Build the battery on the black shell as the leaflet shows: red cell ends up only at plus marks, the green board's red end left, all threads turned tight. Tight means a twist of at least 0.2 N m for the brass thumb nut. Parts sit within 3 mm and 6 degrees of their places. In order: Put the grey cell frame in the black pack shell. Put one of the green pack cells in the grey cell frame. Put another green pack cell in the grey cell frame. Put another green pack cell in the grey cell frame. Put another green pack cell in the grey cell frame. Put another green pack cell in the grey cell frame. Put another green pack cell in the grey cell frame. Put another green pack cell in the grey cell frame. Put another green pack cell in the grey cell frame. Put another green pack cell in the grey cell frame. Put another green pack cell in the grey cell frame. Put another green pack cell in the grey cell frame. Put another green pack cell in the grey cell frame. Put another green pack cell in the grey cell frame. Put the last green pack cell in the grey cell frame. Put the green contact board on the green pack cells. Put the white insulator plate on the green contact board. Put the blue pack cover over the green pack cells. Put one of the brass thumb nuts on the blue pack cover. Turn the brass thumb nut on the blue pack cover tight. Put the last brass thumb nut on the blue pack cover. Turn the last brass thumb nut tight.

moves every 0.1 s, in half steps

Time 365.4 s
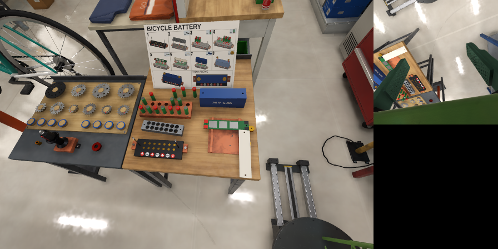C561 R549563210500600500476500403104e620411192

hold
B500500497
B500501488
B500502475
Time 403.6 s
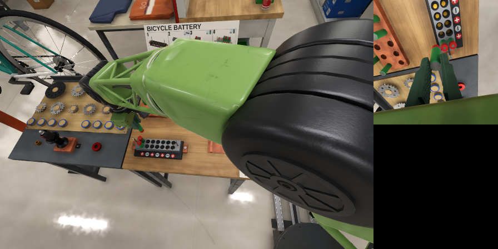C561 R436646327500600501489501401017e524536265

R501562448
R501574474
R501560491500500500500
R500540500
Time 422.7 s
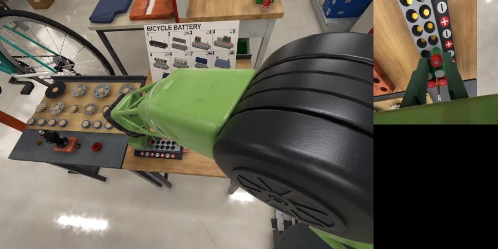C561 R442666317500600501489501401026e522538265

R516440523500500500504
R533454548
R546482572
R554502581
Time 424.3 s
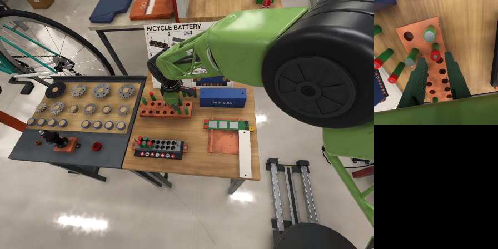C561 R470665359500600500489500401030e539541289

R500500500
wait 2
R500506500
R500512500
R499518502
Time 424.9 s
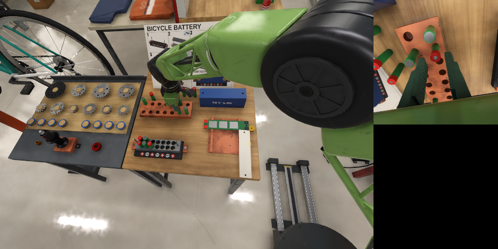C561 R470666359500600500489500401030e538541289

R500520500
R500518500
R500512500
hold
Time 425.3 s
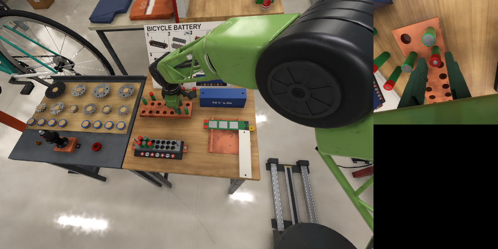C561 R470670360500600500489500401030e538543290

hold
R500500500500500500480
hold
hold
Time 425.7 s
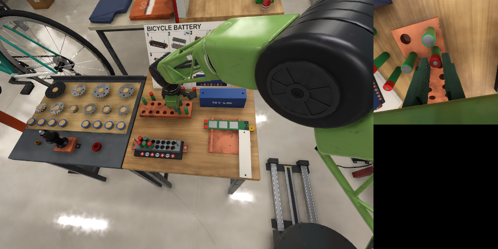C561 R470670360500600500489500401018e538543290

hold
R500498500
R500488500
R500472500
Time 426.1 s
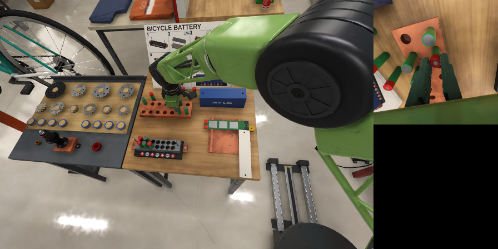C561 R470669360500600500489500401017e538543290

R498444499
R492426490
R472434462
R451458433
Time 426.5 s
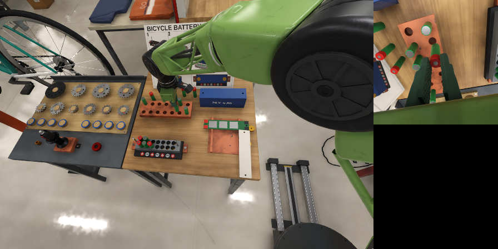C561 R468656356500600500489500401017e539537285

R437474417
R437482415
R437488415
R436488412
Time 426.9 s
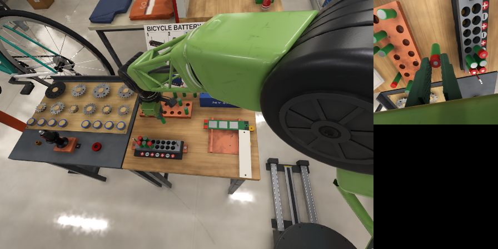C561 R454652338500600501489501401017e533533274

R438494416
R444508425
R464532452500500500500
R486548478
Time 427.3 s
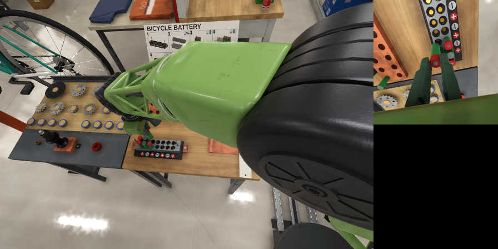C561 R444653323500600501489501401017e526534265

R497542498
R498526499
R500512500
hold
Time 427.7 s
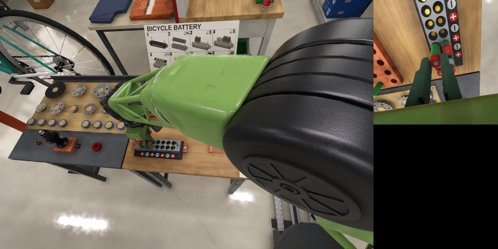C561 R443661322500600501489501401017e524537266

hold
R500500500
hold
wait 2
R501500498
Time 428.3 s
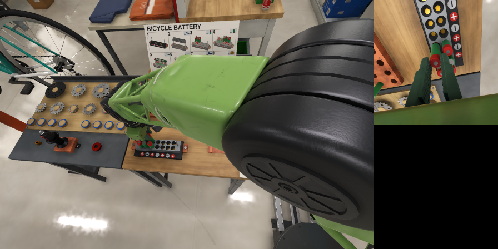C561 R443661322500600501489501401017e524537266

R499504497
R498508499
R500510500
R500510500
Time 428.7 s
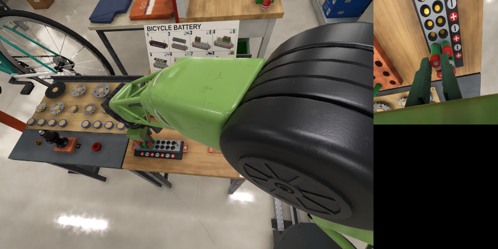C561 R443662322500600501489501401017e523538267

R500510500
R500512500
R501512498
R500512500
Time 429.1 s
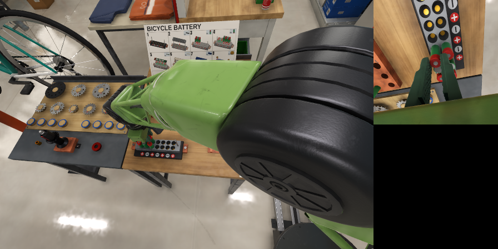C561 R443665322500600501489501401017e523539267

R500510500
R500506500
hold
hold
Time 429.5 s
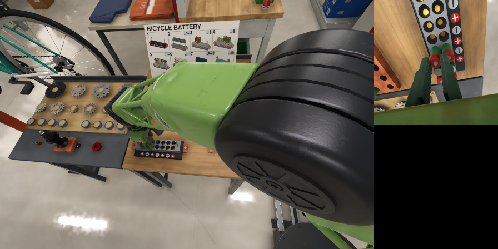C561 R443666322500600501489501401017e522539267

hold
R500500500500500500510
R500500500500500500507
hold
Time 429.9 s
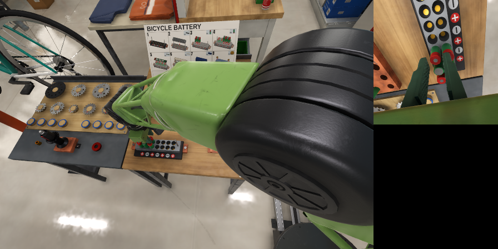C561 R443666322500600501489501401024e522539267

hold
R500500500500500500506
R502490504
R511480512
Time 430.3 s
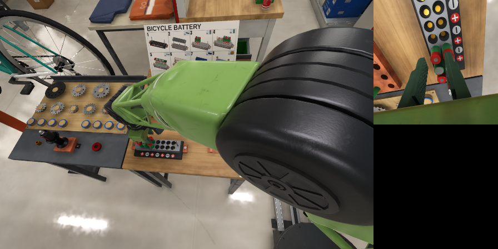C561 R443665322500600501489501401030e523539267

R534480532
R556486554
R569492570
R574496576
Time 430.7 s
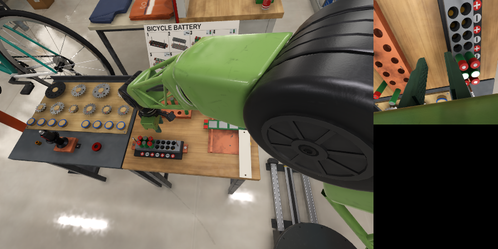C561 R455662335500600501489501401030e530536273

R577498575
R577498575
R576498574
R571500571500500500500
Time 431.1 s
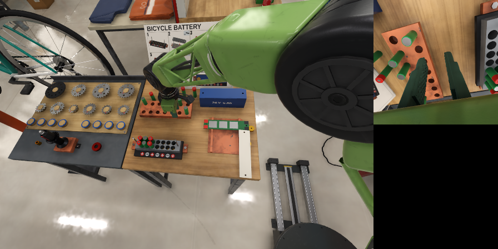C561 R470662349500600501489501401030e539534282

R558504558
R543510543
R523516523
R509516508
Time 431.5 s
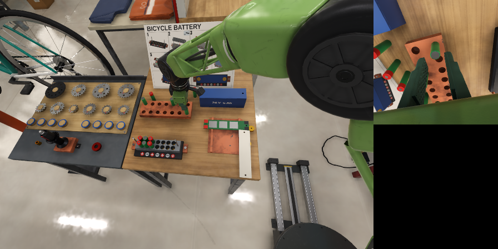C561 R479664358500600500489500401030e544535288

R502510501
R502506501
hold
hold
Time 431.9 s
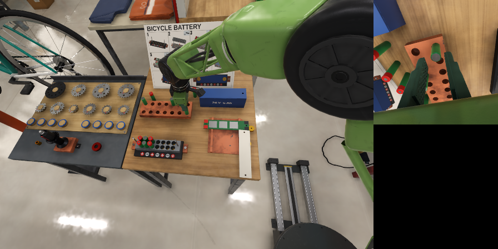C561 R480665359500600501489501401030e544536289

hold
R500508500
R500518500
R498526499
R498526499
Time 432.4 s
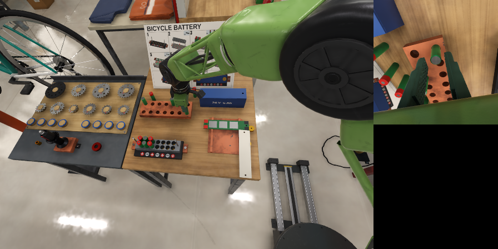C561 R479668359500600501489501401030e543537289

R500522500
R502516501
R500510500
hold
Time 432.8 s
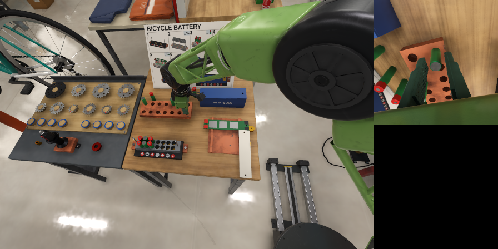C561 R480672359500600501489501401030e542539291

hold
R500498500500500500480
hold
hold
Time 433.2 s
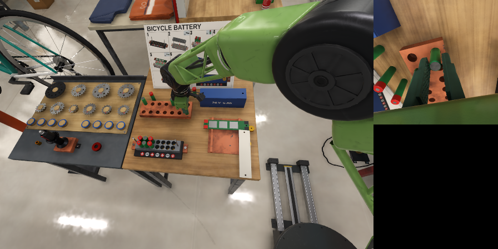C561 R479672358500600501489501401018e542539290

hold
hold
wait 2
R500490500
R500474500
